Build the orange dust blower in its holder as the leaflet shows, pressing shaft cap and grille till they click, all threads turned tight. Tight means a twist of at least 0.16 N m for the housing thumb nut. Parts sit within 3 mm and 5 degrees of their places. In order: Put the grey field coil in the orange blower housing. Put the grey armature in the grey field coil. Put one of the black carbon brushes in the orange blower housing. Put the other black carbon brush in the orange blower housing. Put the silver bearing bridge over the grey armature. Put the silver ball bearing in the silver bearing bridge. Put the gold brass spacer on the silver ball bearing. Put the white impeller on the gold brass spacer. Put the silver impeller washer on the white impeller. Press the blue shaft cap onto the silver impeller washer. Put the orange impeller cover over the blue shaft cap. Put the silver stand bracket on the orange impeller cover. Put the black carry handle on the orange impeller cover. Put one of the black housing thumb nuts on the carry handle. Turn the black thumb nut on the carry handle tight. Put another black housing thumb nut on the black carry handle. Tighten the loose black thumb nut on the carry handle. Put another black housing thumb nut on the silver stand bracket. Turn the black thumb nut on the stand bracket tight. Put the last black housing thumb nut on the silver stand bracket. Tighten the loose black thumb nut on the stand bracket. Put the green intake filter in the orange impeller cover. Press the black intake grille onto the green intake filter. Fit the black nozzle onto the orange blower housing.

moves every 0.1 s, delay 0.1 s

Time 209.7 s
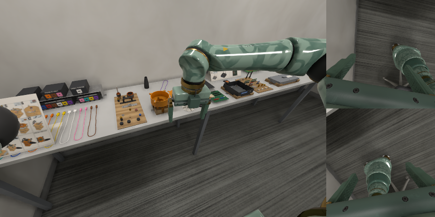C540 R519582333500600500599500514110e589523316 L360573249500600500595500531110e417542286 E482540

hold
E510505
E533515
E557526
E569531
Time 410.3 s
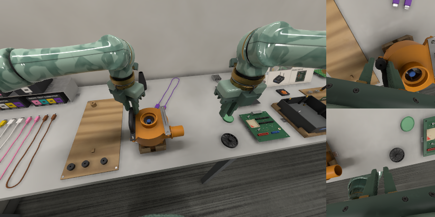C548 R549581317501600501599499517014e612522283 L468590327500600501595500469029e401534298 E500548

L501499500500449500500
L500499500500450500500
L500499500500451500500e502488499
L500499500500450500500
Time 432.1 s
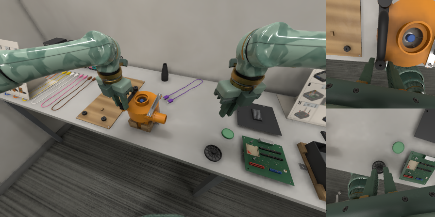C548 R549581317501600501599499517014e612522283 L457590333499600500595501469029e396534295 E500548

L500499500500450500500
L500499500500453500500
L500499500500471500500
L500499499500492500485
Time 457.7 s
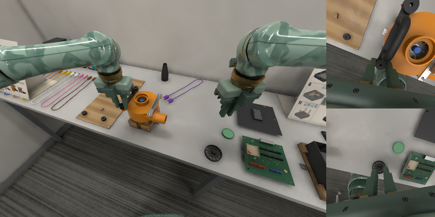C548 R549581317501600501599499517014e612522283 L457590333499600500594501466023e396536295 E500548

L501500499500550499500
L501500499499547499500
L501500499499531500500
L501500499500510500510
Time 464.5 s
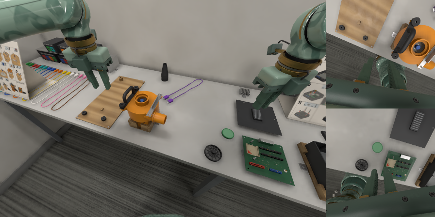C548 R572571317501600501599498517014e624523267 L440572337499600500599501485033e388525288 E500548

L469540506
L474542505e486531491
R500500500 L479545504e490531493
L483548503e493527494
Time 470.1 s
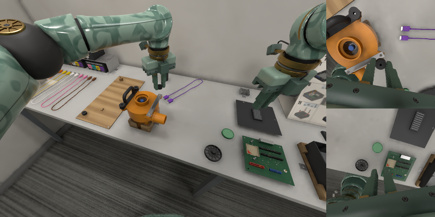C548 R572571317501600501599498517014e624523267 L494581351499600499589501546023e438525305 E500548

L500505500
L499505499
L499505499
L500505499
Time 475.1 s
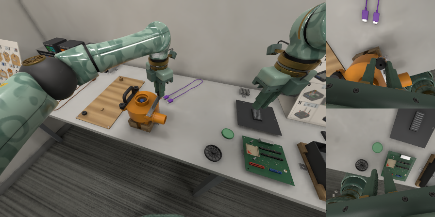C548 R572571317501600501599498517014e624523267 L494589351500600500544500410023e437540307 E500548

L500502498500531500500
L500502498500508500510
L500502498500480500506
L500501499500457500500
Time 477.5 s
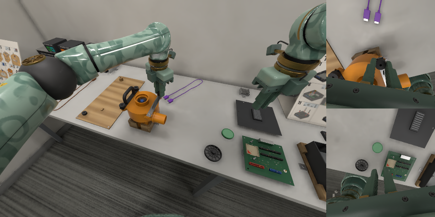C548 R572572317501600501599498517014e624523267 L494590351500600500546500411021e437540307 E500548

L500501498500534500500
L500501498500510500510
L500501498500480500508
L500500499500457500500
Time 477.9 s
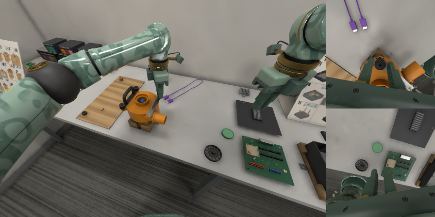C548 R572571317501600501599498517014e624523267 L494590351500600500531500405029e436542307 E500548

L500499500500447500500
L500499500500445500500
L500498500500445500500
L500498500500444500500
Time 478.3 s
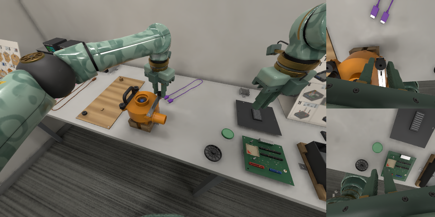C548 R572571317501600501599498517014e624523267 L494590351500600500590501456029e437536307 E500548

L500499500500445500500
L500499500500446500500
L500499499500445499500
L500499499500448499500
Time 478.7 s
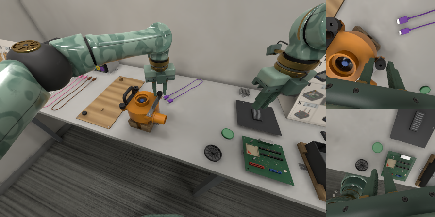C548 R572572317501600501599498517014e624523267 L494590351499600500593501536029e437531306 E500548

L500499500500467500500
L500499500500491500484
L500499499500520500500
L500500499500543500500
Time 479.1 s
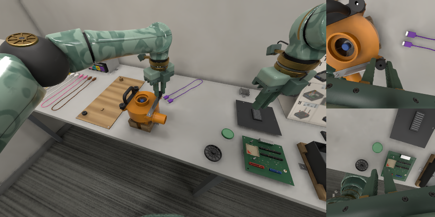C548 R572572317501600501599498517014e624523267 L494590351499600500586501551023e438530306 E500548

L500500499500553500500
L500500499500556500500
L500500499500556500500
L500500498500556500500
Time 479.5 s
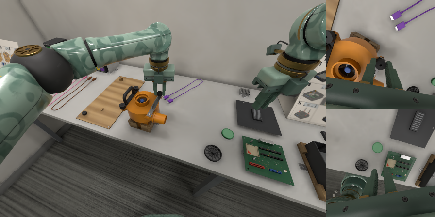C548 R572571317501600501599498517014e624523267 L494590351500600500596501473023e437536307 E500548

L500500498500554500500
L500501498500554500500
L500501498499555500500
L500501498499552500500
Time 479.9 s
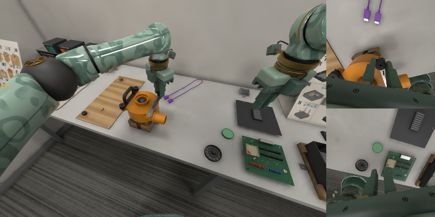C548 R572572317501600501599498517014e624523267 L494590351500600500546500411023e437541307 E500548

L500501498500532500500
L500501498500512500500
hold
hold
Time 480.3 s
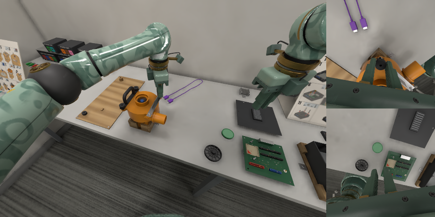C548 R572572317501600501599498517014e624523267 L494590351500600501518501402023e437543307 E500548

L500499499500500500500
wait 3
L500500499500476500510
L500501498500453500506
L499500499500445500500
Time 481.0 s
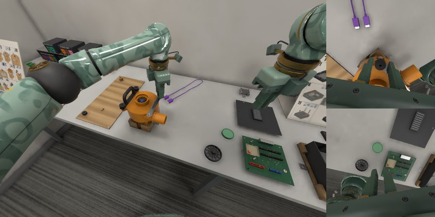C548 R572571317501600501599498517014e624523267 L494590351500600501550501413029e437541307 E500548

L499499500500446500500
L500499500500446500500
L501499499500446500500
L500498500500445500500
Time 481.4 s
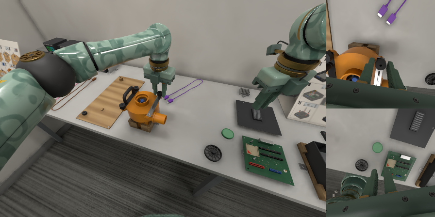C548 R572572317501600501599498517014e624523267 L494590351499600500597501477029e437536307 E500548

L500498500500446500500
L500499499501446500500
L500499499501449500500
L499499500500467499500
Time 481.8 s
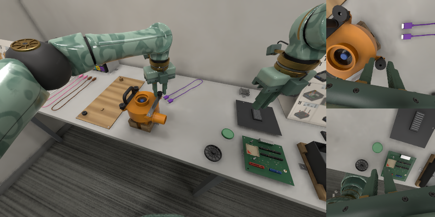C548 R572572317501600501599498517014e624523267 L494590351499600500585501553029e438530306 E500548

L499499500500491499485
L500500499500520500500
L500500499500543500500
L500500499500553500500
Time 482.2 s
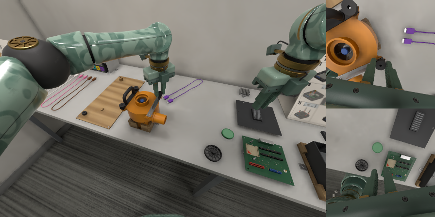C548 R572572317501600501599498517014e624523267 L494590351499600500594501535022e437532306 E500548

L500500499500556500500
L500500499500556500500
L500501498500556500500
L500501498499555501500
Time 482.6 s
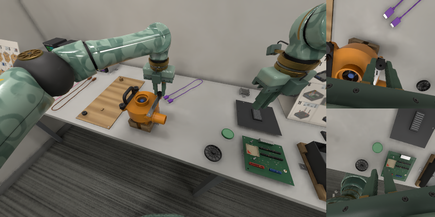C548 R572572317501600501599498517014e624523267 L494590351500600501589500454022e436538307 E500548

L500501498499555501500
L500501498500555500500
L500501498500552500500
L500501498499533500500
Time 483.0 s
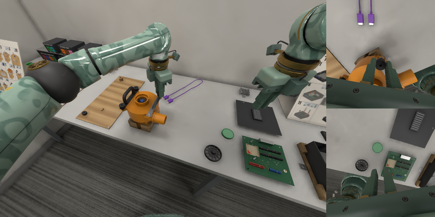C548 R572572317501600501599498517014e624523267 L494590351500600501529501404022e437543307 E500548

L500501498499510500510
L500501499500480500508
L499501499500457500500
L499499500500446500500
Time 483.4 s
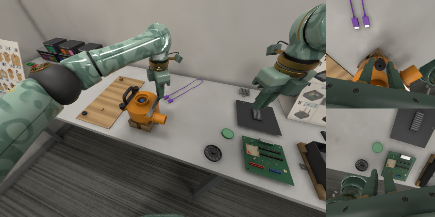C548 R572572317501600501599498517014e624523267 L494590351500600500547500412030e437542307 E500548

L500498500500444500500
L500499499500445500500
L500499499500445500500
L500499500500445500500
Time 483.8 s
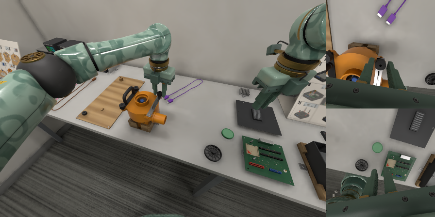C548 R572572317501600501599498517014e624523267 L494590351499600500597501476030e437536307 E500548

L500499500500445500500
L500498500500446500500
L500498499501449499500
L500499499501466499500
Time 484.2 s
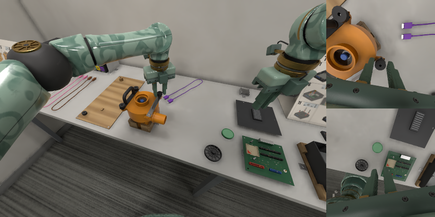C548 R572572317501600501599498517014e624523267 L494590351499600500585501553030e437531306 E500548

L499499500500490500484
L500500500499520500500
L500500499500543500500
L500500499500554500500
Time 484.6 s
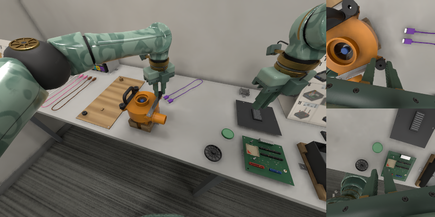C548 R572572317501600501599498517014e624523267 L494590351499600500594501535023e437533306 E500548

L500500499500556500500
L500501499500556500500
L500501499500556500500
L500501499500555500500
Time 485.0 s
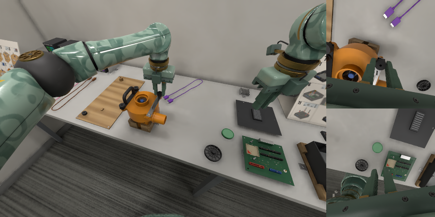C548 R572571317501600501599498517014e624523267 L494590351500600501589500455023e436538307 E500548

L500501498499556500500
L500501498499555500500
L500501498500552500500
L500501498500534500500
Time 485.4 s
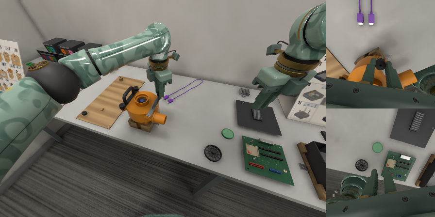C548 R572572317501600501599498517014e624523267 L494590351500600501529501404023e437543307 E500548

L500501499499511500510
L500501499500480500506
L499500499500456500500
L499499499500447500500
